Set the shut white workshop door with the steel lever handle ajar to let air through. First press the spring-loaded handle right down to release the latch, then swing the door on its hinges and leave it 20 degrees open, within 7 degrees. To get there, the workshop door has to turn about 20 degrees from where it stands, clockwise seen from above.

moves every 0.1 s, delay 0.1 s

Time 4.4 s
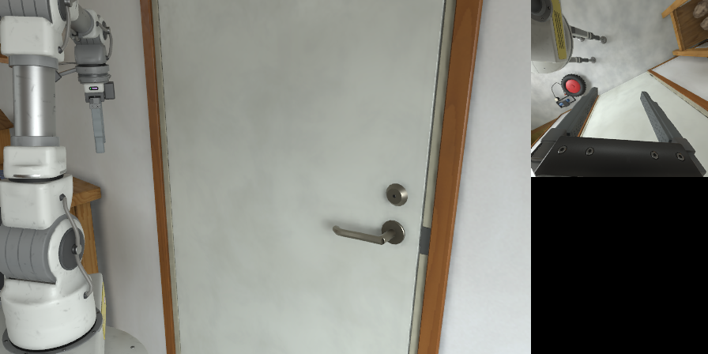C519 R408575526500600500474500597080e416497442

hold
R506501499501502500500
R514503498503505500500
R527506496506508499500
R539509494508511499500
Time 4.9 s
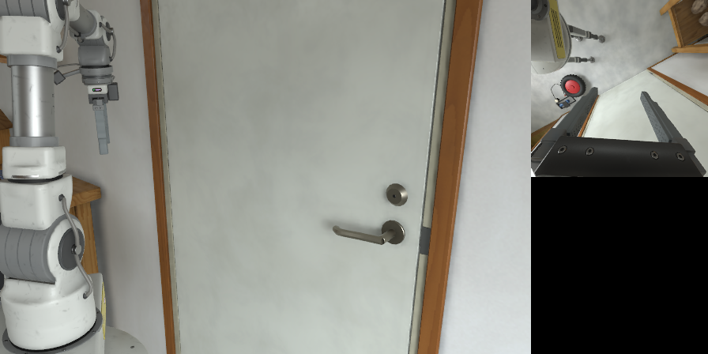C519 R411575526500600502478498598080e416497441

R549511492509513499500
R555512491509513499500
R557513491508513499500
R558513491508513499500
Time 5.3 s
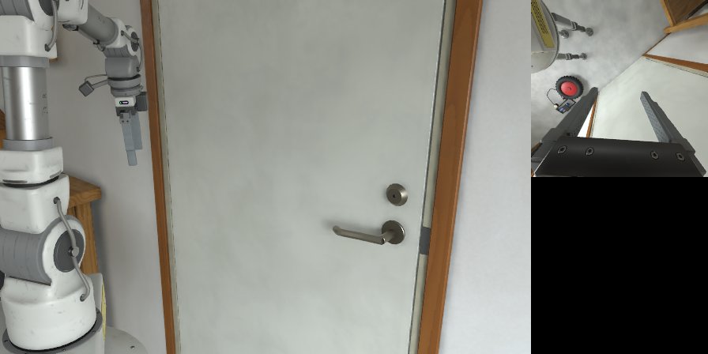C519 R431580522503599514495486599080e416496433

R558513491509513499500
R557513491509513498500
R558514491509513498500
R558514491508513498500
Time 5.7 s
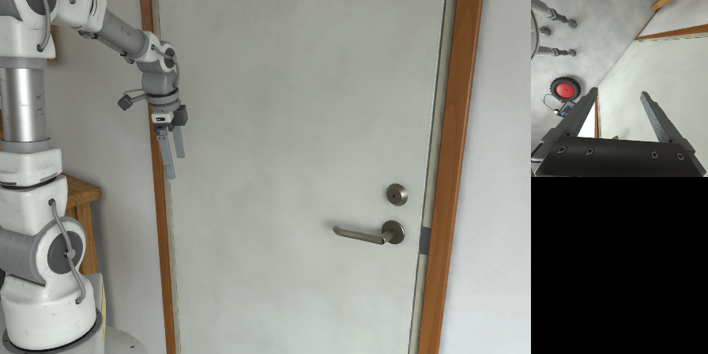C519 R451584519507597524510476596080e416495429

R559514491509513499500
R559514492509513499500
R558514492509513498500
R558515492508513498500
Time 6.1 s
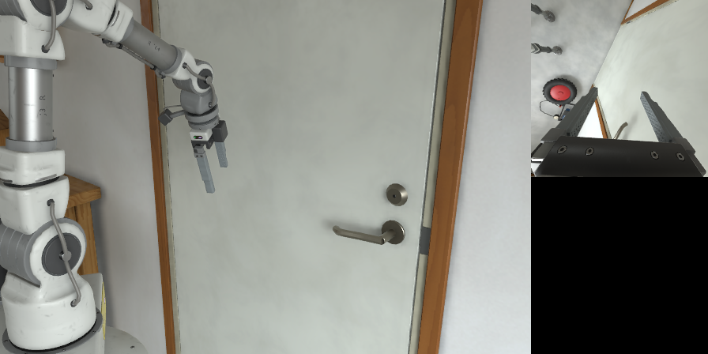C519 R477591515514593534528463588080e420496431

R557515492508513499500
R558516493509513499500
R558517494509513498500
R558517494509513498500
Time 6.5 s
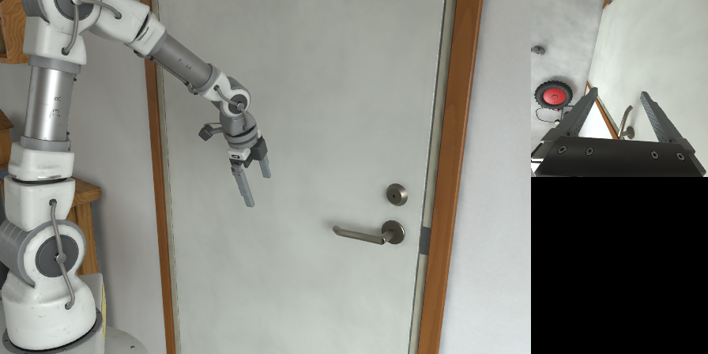C519 R500597512522588542543453577080e428497437

R558518495509513498500
R557519496509513499500
R554520498508513499500
R549520500507511499500
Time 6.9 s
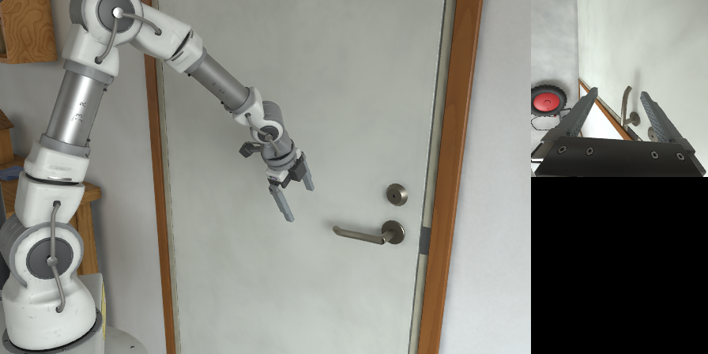C519 R523605510532582547554443562080e442502443

R540519502506509499500
R531518504505506499500
R520515505503503499500
R511510505
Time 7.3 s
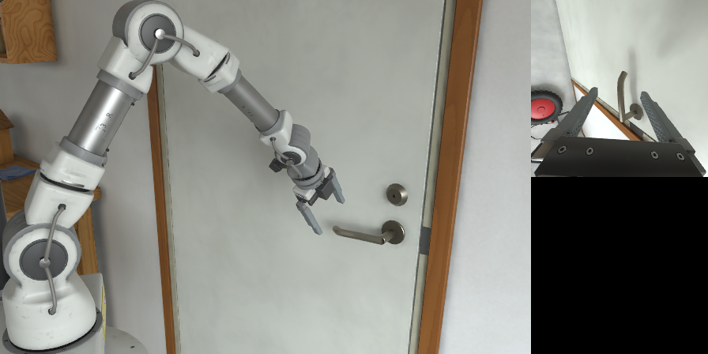C519 R538612511538578549560439551080e456508445

R505505504
hold
R500501501
hold
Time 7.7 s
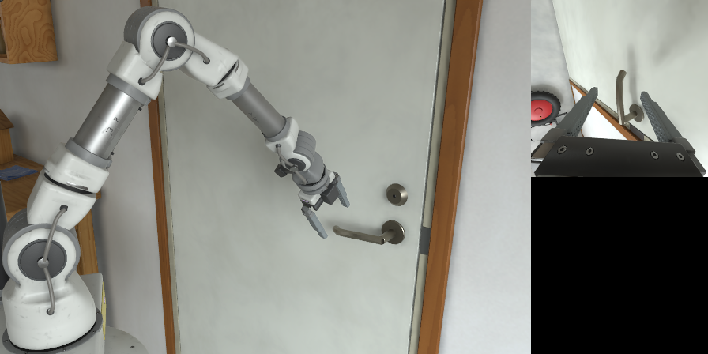C519 R540614512538578550560438551080e460511445

hold
R503507503500500500460
R507514508500500500460
R511523513500500500462
R513526516
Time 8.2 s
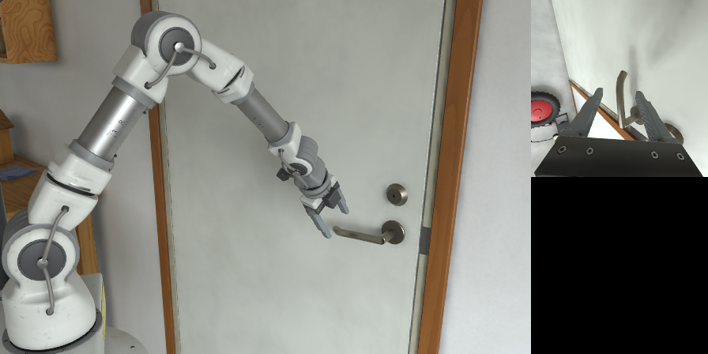C519 R542618514538578549560438551053e463513446

R512527516
R512523514
R508517511
R506511508
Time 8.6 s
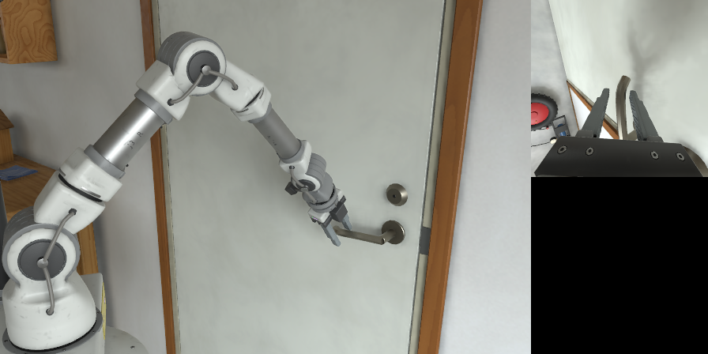C519 R547628520538578549560438551037e471520450

hold
hold
hold
R500500500500500500463
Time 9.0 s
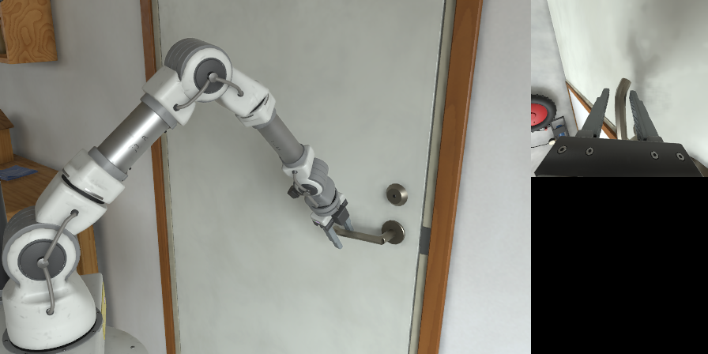C519 R548630522538578550560438551037e474523451

hold
hold
hold
hold
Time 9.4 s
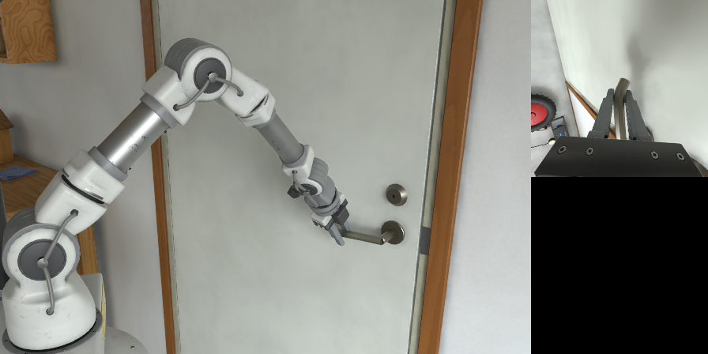C519 R548630522539578549560438551019e473523451

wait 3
R501505499497500497500
R503510498494500493500
R505515496490500489500
R507519494488500487500
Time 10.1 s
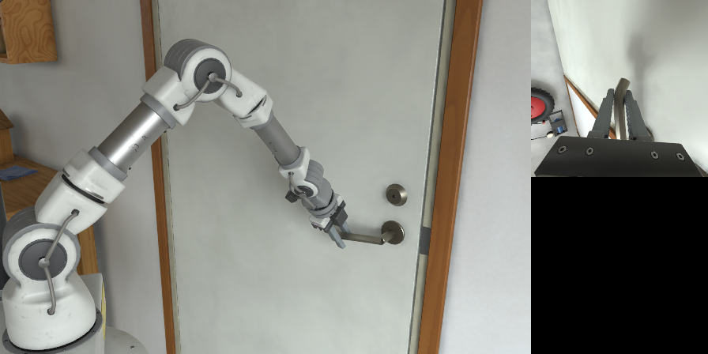C519 R549632521544578545556437554019e473523453

R509521492487500485500
R510521490487500485500e504514517
R512520489487501486500e504516517
R514520488487501486500e504518519
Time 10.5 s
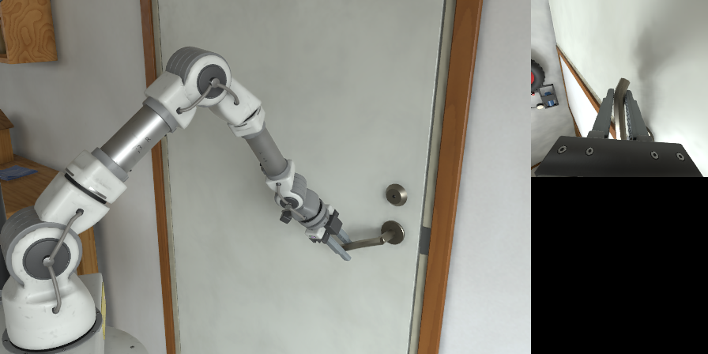C519 R552639518561573531541438566019e473527460

R515519487487501486500
R515518486488501487500
R513515487491502490500
R511511489494502494500
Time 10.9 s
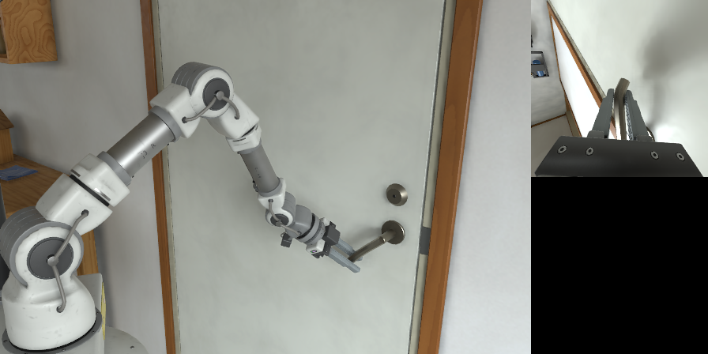C519 R557645515575563519528444578020e473534468

hold
R508510490
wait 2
R505510487498503500500
R500510482
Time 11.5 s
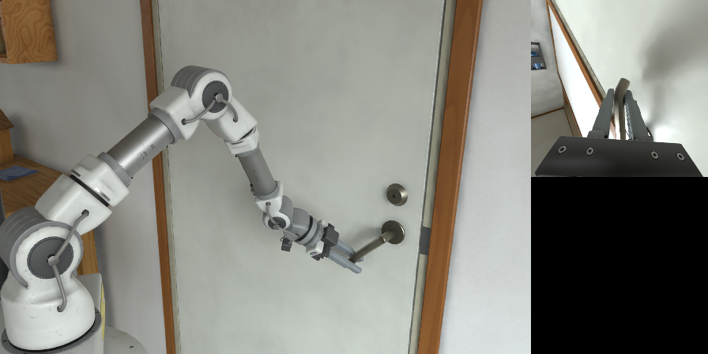C519 R557645515577561517526444579019e473535471

R493510475499505500500
R487510470499506501500
R480509467500508503500
R474508466502510506500
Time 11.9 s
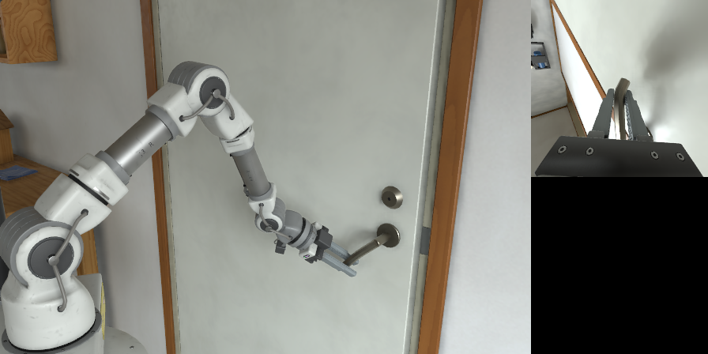C519 R552644510578560514528444578019e471533470

R467505468505512511500
R463502472508513516500
R461497477510513517500
R460494480511513517500
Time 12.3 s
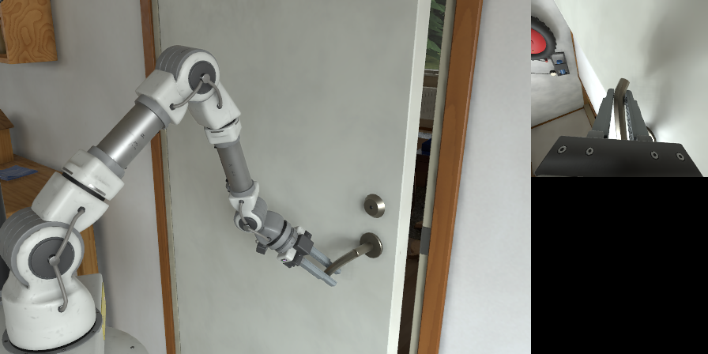C519 R541645500575566508540445573020e466525466

R458493480511512517500
R458493481511512516500
R458492482511512516500
R459491483512511516500
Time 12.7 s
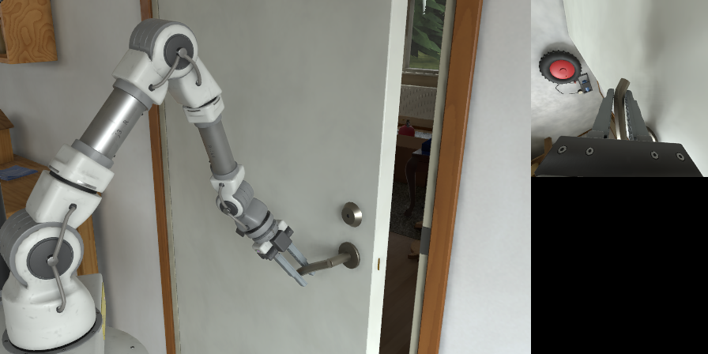C519 R522641493560580508564447556020e458514457

R461490485512510516500
R463490486511510516500
R469490489510508515500e482485476
R476490493510506514500e493489469
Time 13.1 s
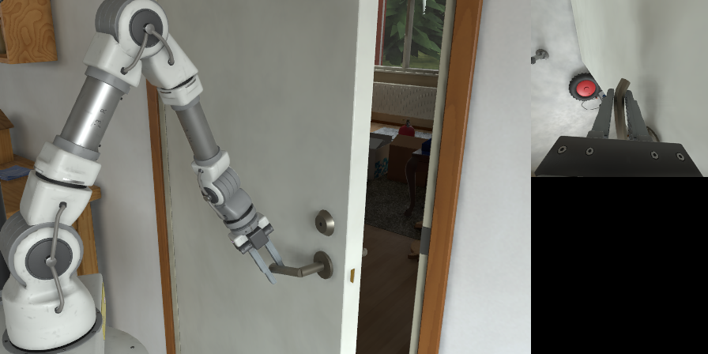C519 R506636487544588514580454538020e448506448

R483491495509504512500e503493464
R488492497507503510500e509497463
R493495498505502507500e510499472
R497498498e508501484
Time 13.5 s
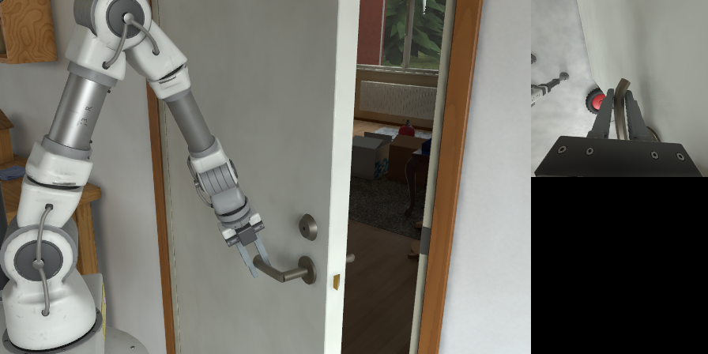C519 R498632486532592524589462527020e446502435

Re505501494
hold
hold
R500501499499500501517
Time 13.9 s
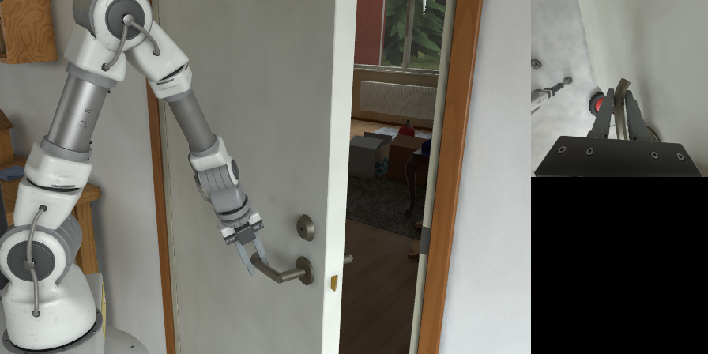C519 R497631486529592526590464526020e447502432

hold
hold
hold
R500498499
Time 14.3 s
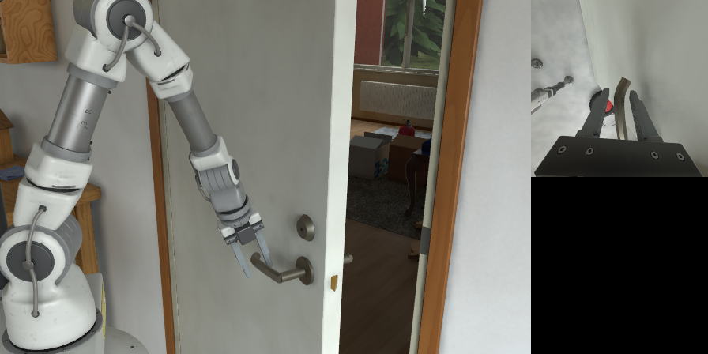C519 R497631485529592525590465526037e448502432

R498492498
R495484496
R491478493
R489475491
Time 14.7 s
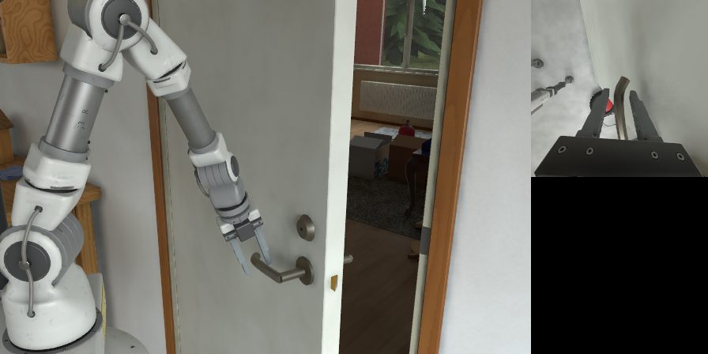C519 R497629485529592525590465526037e446501428

R488476491
R489481492
R491487494
R493490495
